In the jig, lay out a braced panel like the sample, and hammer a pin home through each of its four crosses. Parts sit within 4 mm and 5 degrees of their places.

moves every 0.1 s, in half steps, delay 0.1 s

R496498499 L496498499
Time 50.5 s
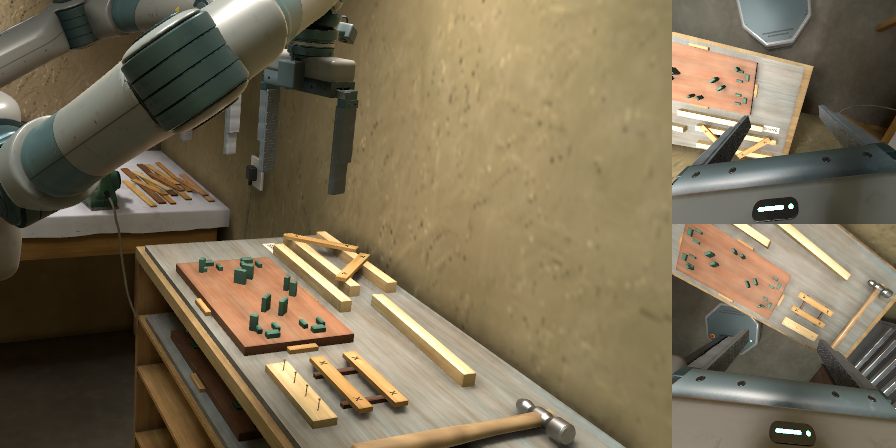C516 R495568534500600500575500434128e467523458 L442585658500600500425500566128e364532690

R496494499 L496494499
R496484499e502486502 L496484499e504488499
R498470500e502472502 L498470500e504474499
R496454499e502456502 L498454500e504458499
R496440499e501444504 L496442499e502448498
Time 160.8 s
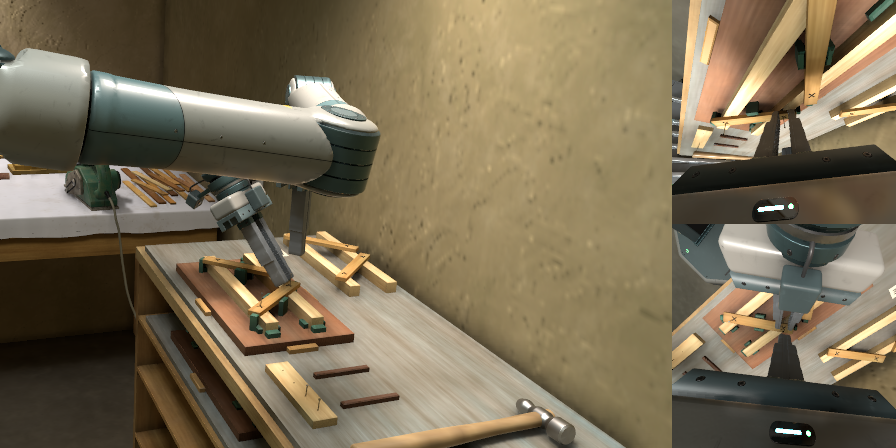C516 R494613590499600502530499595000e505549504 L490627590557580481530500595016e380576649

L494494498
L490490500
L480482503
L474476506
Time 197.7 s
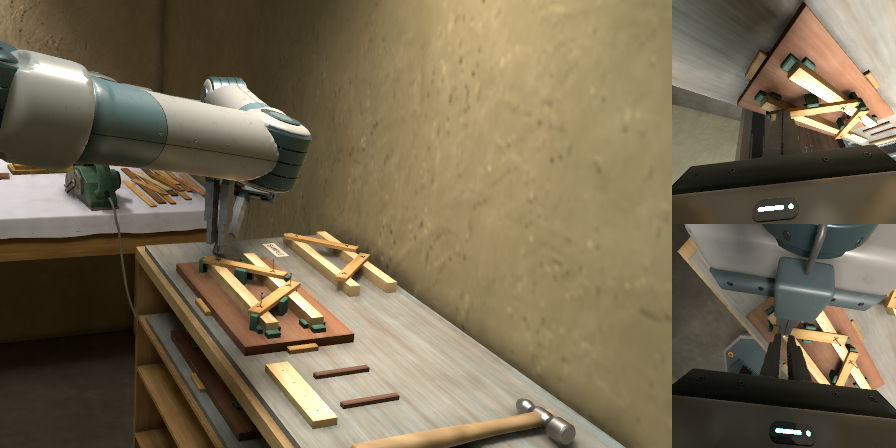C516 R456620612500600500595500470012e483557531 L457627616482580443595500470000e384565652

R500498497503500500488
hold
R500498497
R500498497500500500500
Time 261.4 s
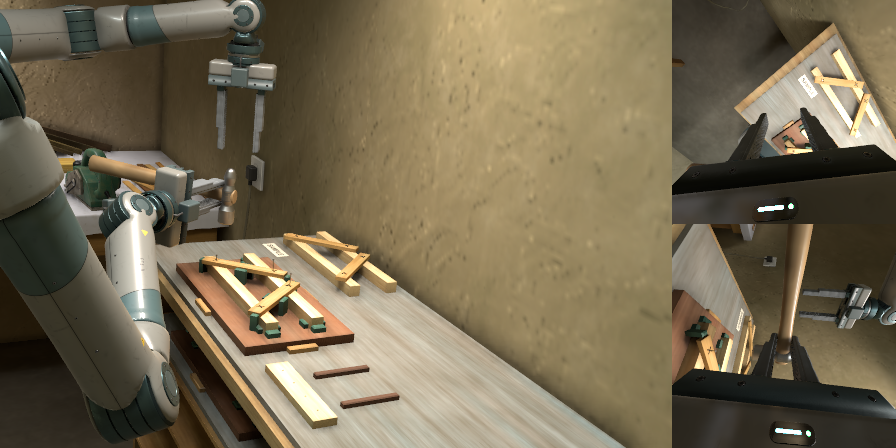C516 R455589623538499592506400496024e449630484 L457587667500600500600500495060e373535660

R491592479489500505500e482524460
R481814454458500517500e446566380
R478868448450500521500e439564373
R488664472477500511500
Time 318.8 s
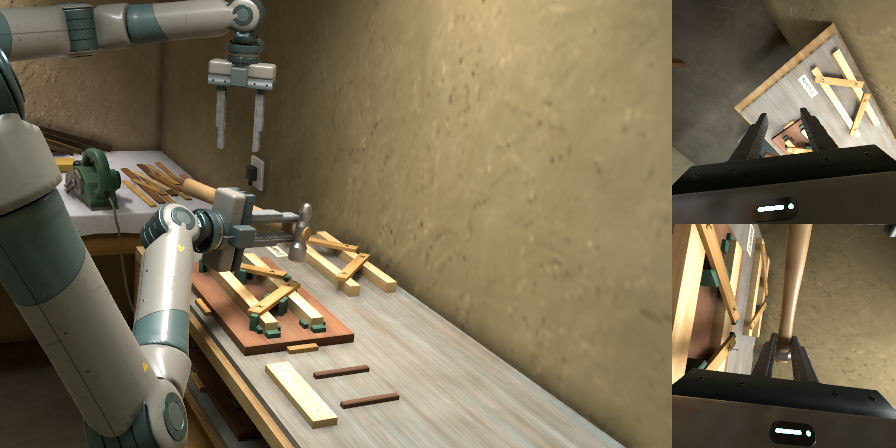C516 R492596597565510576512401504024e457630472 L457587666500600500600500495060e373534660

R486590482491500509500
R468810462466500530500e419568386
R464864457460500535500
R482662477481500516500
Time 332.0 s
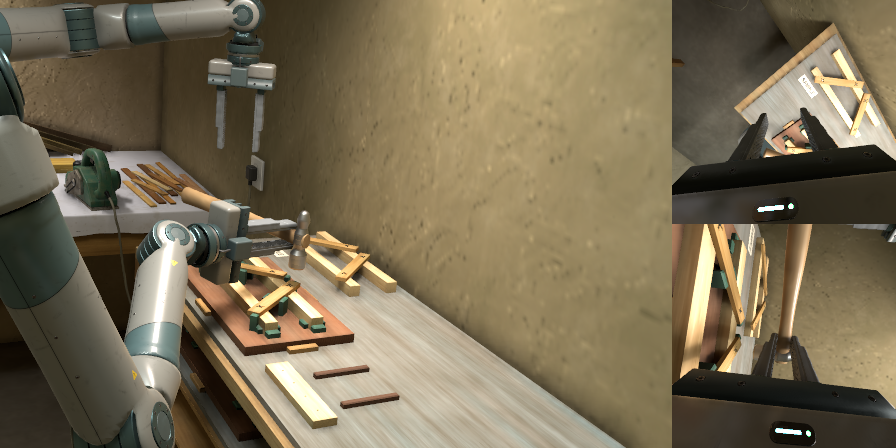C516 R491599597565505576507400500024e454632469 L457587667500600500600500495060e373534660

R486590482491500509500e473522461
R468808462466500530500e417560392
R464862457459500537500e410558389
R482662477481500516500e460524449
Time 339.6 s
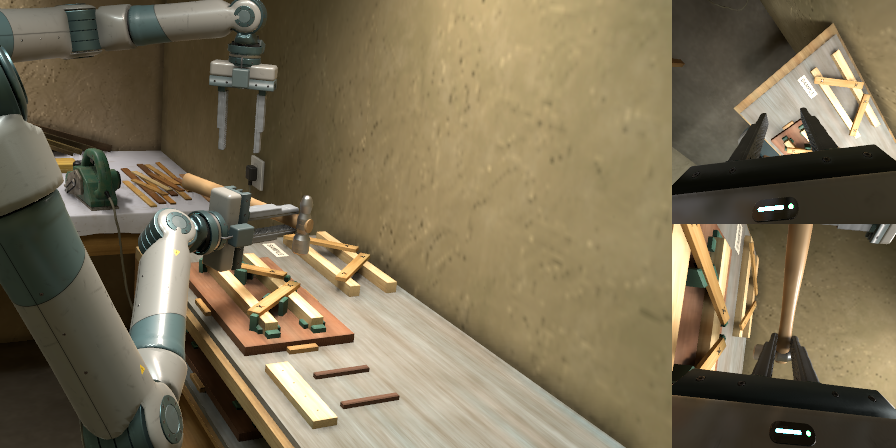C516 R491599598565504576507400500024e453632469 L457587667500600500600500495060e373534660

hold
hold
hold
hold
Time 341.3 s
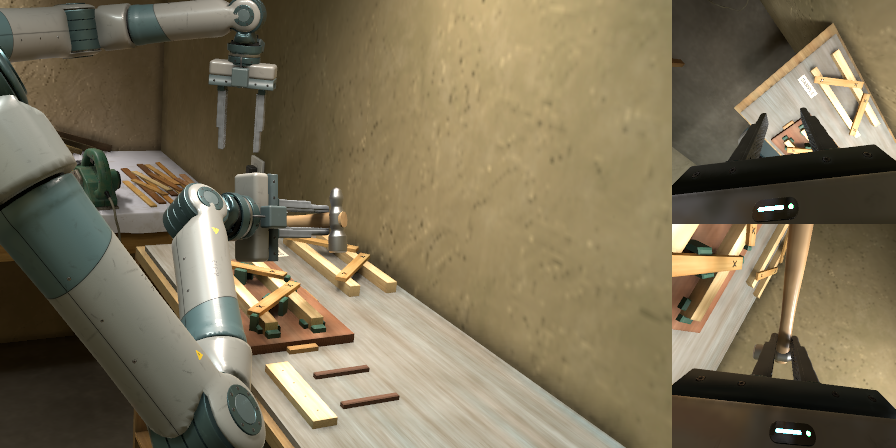C516 R506592570565520574488407535024e480616447 L457587667500600500600500495060e373534660

R566472380455498477500
R566472380455498477500
R566472380456500479500
R566472380456500479500
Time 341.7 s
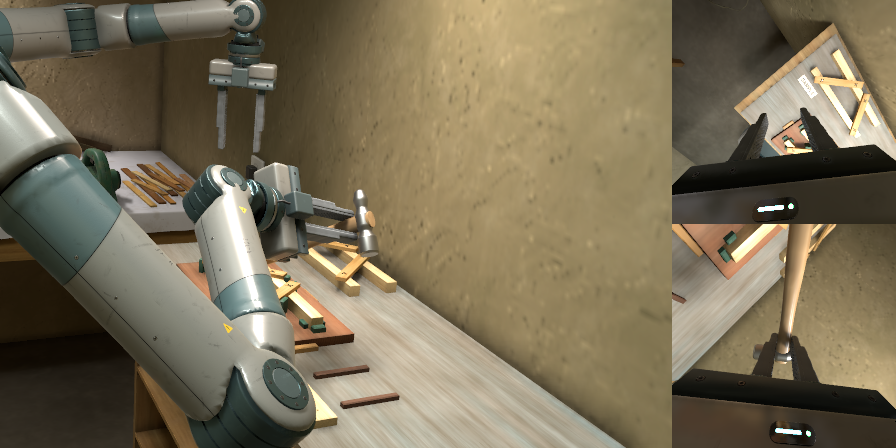C516 R516588552567530568477421557024e492599430 L457587666500600500600500495060e373534660

R566472380456500479500
R565472382455498477500
R565472382455498477500
R563470380453498479500
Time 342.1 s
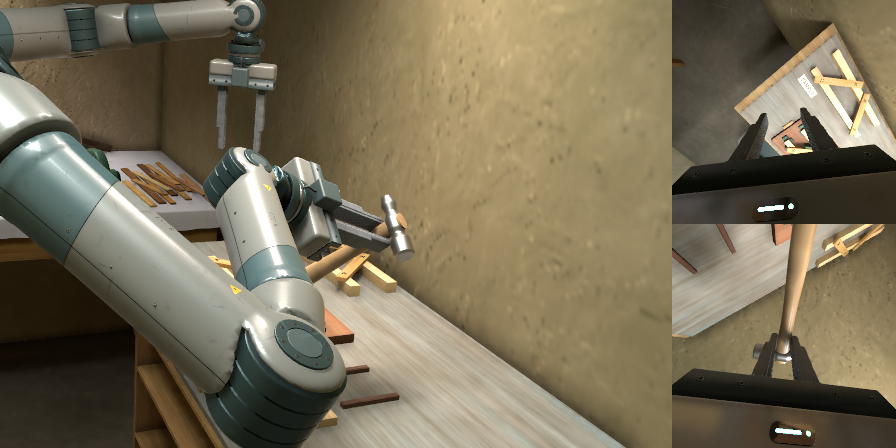C516 R527585533570538560468441574024e498582413 L457587666500600500600500495060e373534660

R564470379453498479500
R564470379455498477500
R566470380456498479500
R566472380455500480500
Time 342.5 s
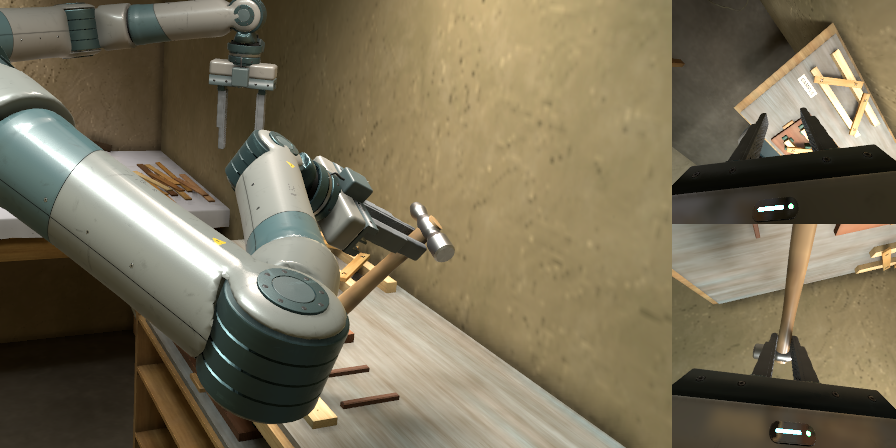C516 R538581515574544551461466586024e496565397 L457587666500600500600500495060e373534660

R569478387456498483500
R574504410456498493500
R580534439458498507500
R581566476464498523500
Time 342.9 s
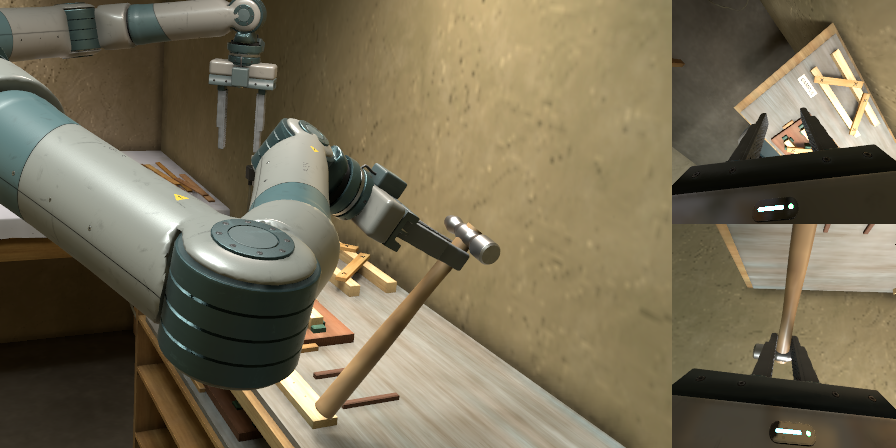C516 R549578497577549540458492590024e491552385 L457587666500600500600500495060e373534660

R579586507471498533500
R570598526475500541500
R564602531479500544500
R557602531479500544500
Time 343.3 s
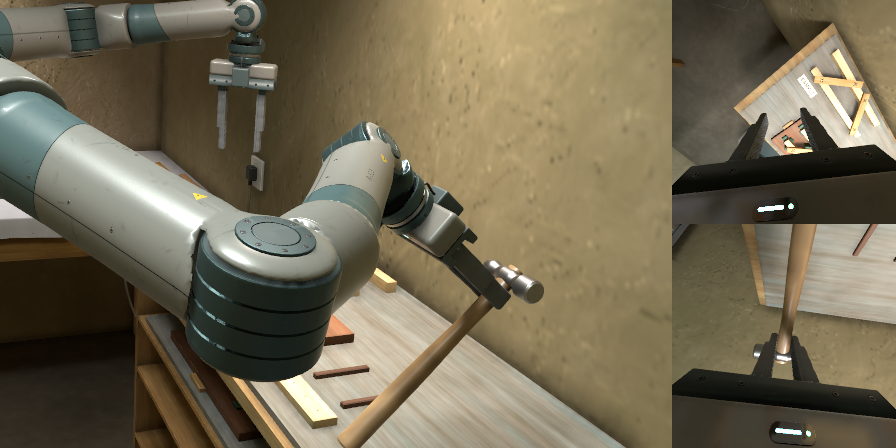C516 R562591495567567531457502590024e496554392 L457587666500600500600500495060e373534660

R551602529479500544500
R546600525479500544500
R540600523479500544500
R535600520478500541500
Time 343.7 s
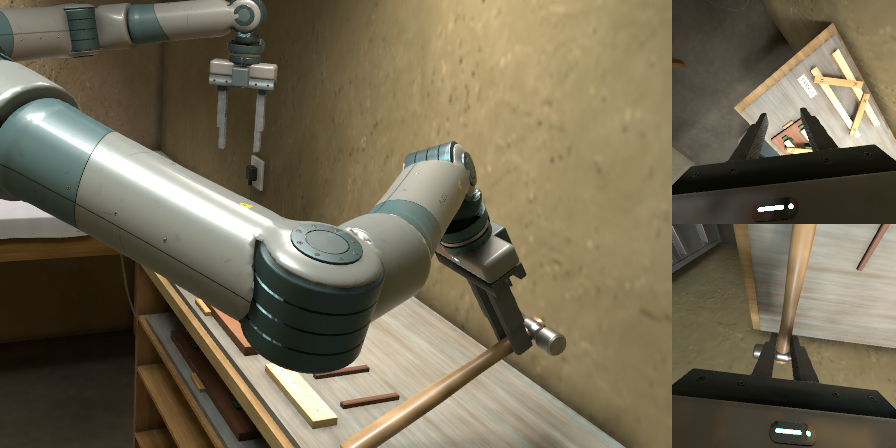C516 R572608500547585521457502590024e504559408 L457587666500600500600500495060e373534661

R530602519478500541500
R524604515478500541500
R516602512479500539500
R508580506484500533500
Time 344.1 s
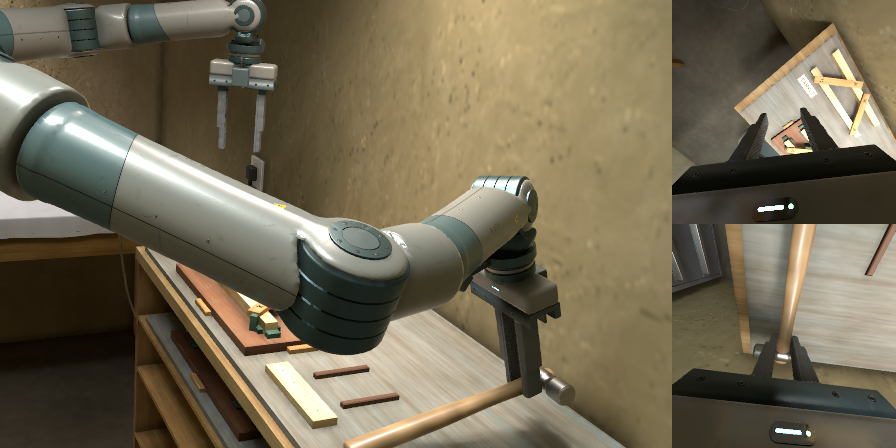C516 R578626503525596510456502590024e510563427 L457587666500600500600500495060e373534661

R502554504489500522500
R500526500
R498512499497500505500
hold
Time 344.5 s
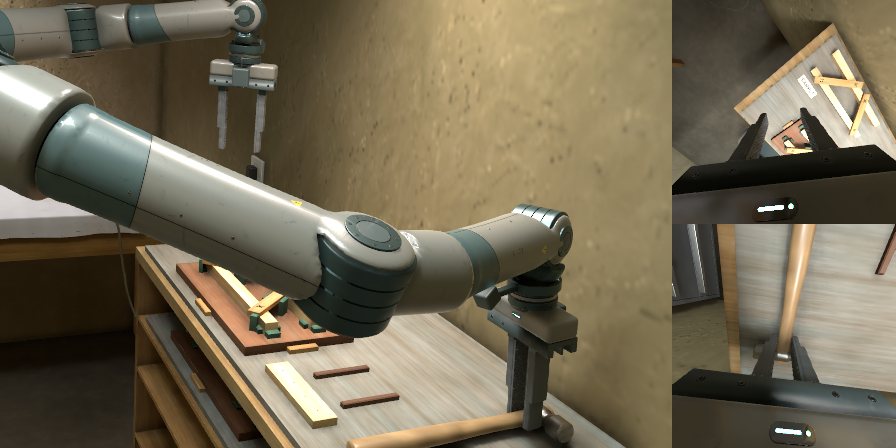C516 R579637504509600503456501590024e512566441 L457587666500600500600500495060e373534661

hold
hold
hold
hold
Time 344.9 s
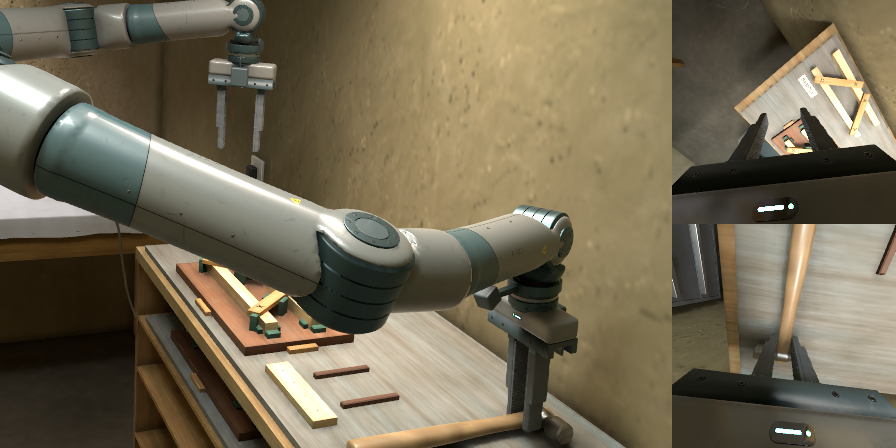C516 R579637504509600502456502590024e513566442 L457587666500600500600500495060e373534661

hold
R498498499500500500500
hold
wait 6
R498498499500500500528
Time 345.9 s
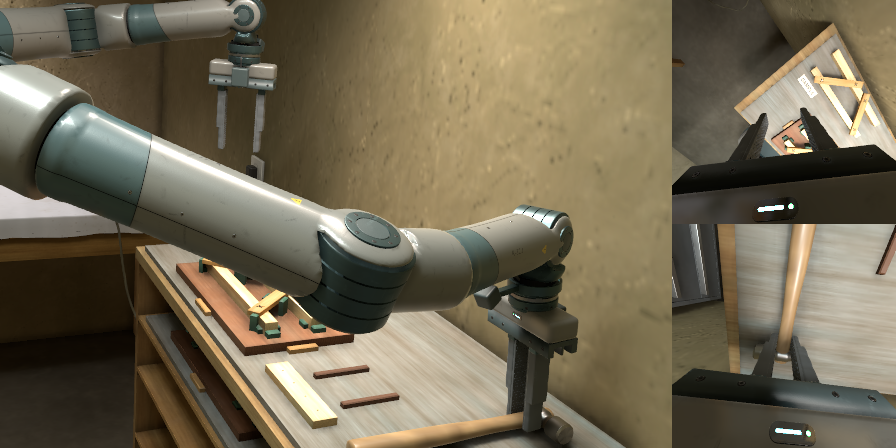C516 R579637504509600502456503590024e513566442 L457587666500600500600500495060e373534661

hold
hold
hold
R497496498
R497492498
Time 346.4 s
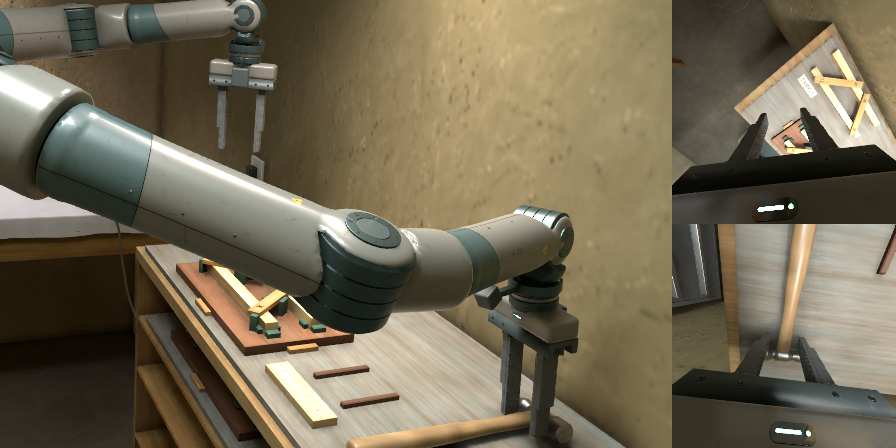C516 R579637504509600502456503590052e513566442 L457587666500600500600500495060e373534661

R495486497
R495470497
R493452495
R489430495
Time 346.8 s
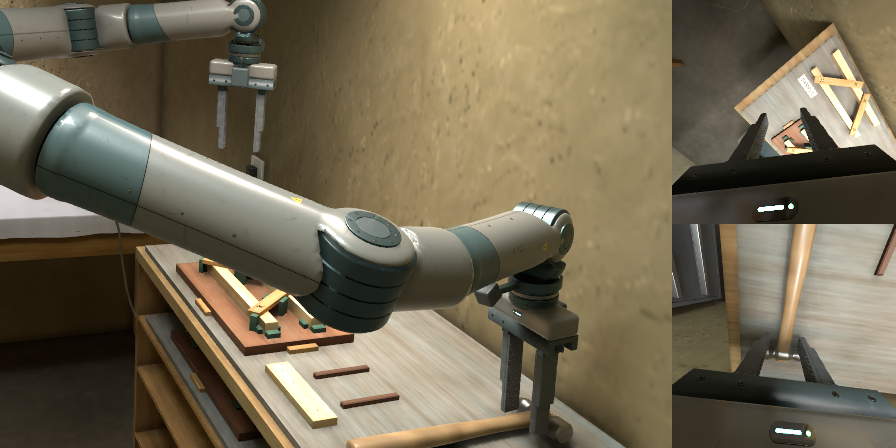C516 R579636504509600502456503590052e513565442 L457587666500600500600500495060e373534661

R484410491
R477392488
R472382485
R469386485
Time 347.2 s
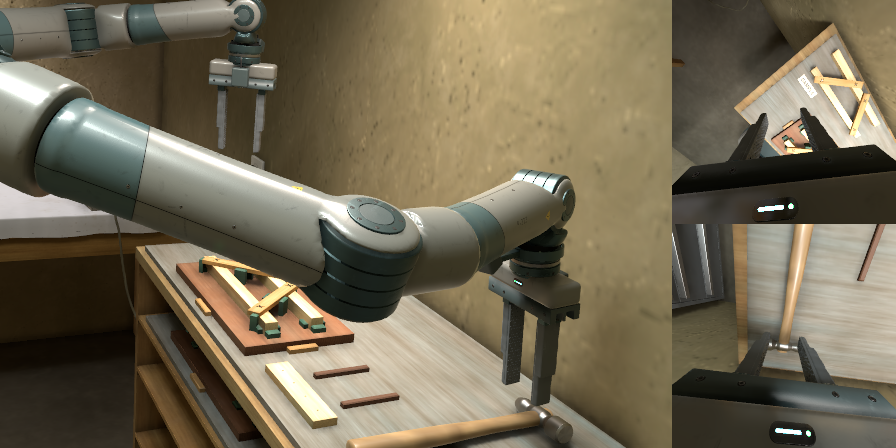C516 R577623503509600502456503590052e514560438 L457587666500600500600500495060e373534661

R472396485
R478420489
R484444491
R491468496
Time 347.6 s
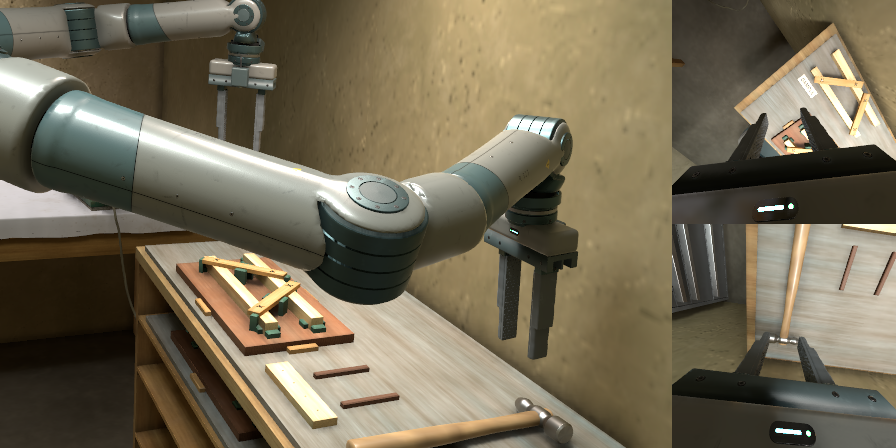C516 R573607501509600502456503590052e514554433 L457587666500600500600500495060e373534661

hold
hold
hold
hold
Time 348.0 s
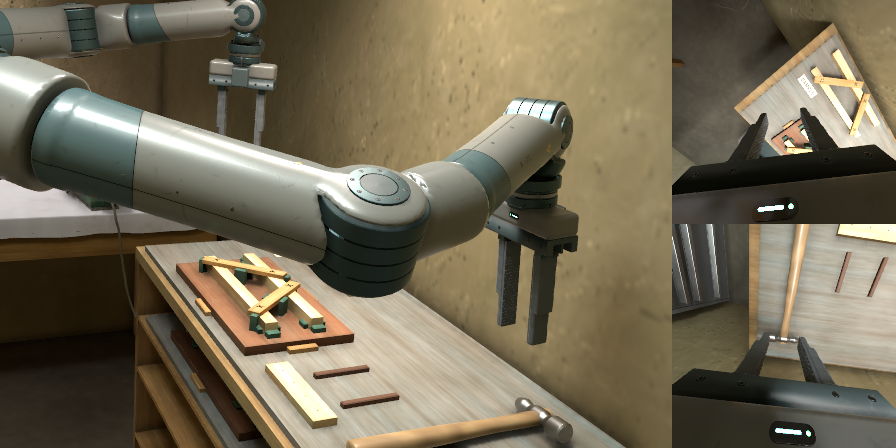C516 R572603500509600502456503590052e514552433 L457587666500600500600500495060e373534661

hold
hold
R496500502
hold
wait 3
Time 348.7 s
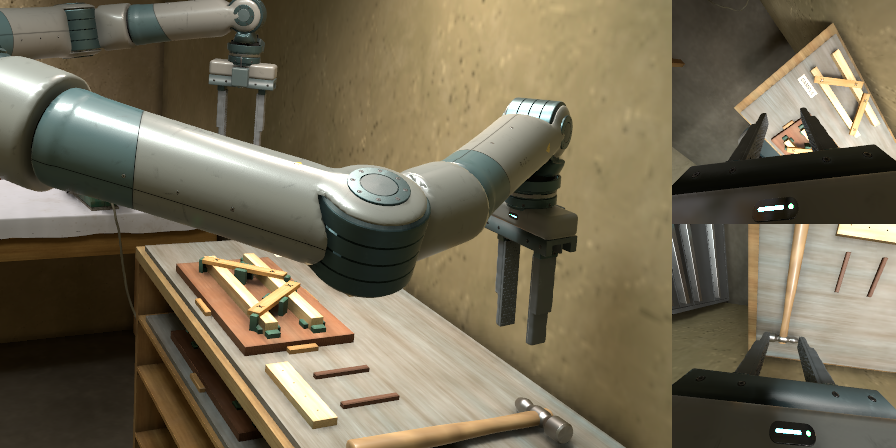C516 R572603501509600502456503590052e514552433 L457587666500600500600500495060e373534661

hold
hold
hold
hold
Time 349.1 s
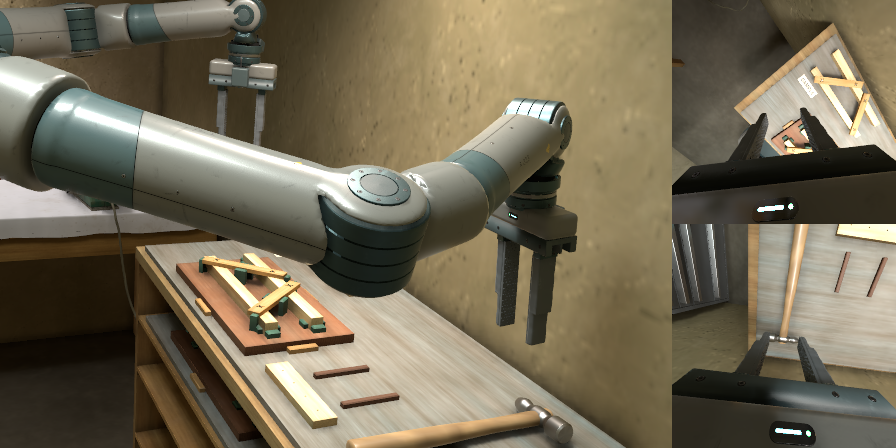C516 R572603501509600502456503590052e514552433 L457587666500600500600500495060e373534661

hold
hold
hold
hold
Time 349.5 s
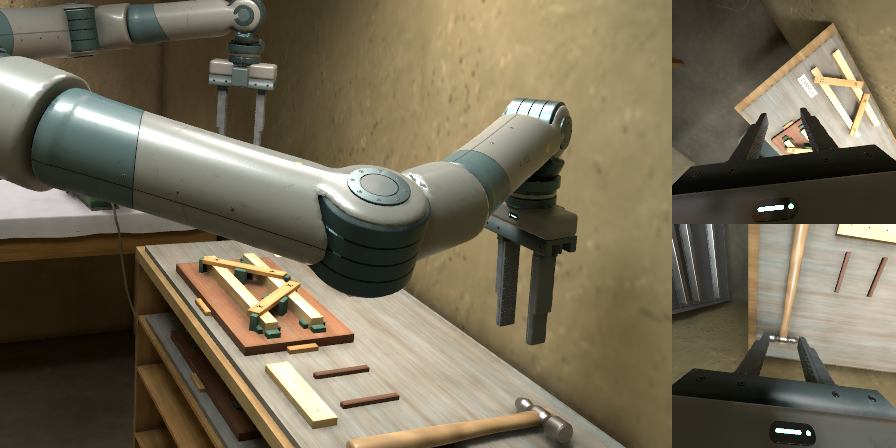C516 R572603501509600502456503590052e514552433 L457587666500600500600500495060e373534661

done
